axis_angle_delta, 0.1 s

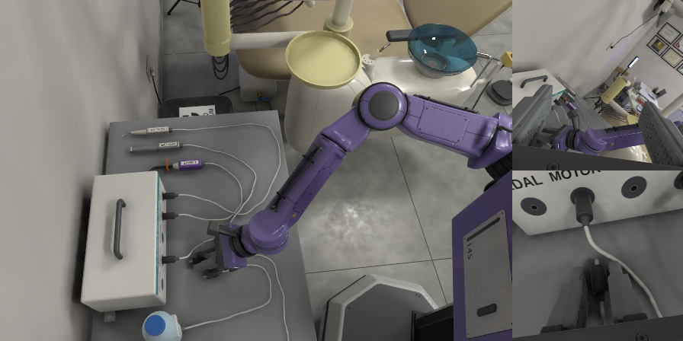R 667 29 21, 71 25 -66, 34 -94 0, 26. L 487 250 410, 65 -76 -7, -66 -61 44, 94. Camera 501 264 931, 9 -48 -87, -97 -22 2

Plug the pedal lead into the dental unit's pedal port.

right position: 0.0 0.0 0.0; gripper: 0.0
left position: 0.0 0.0 0.0
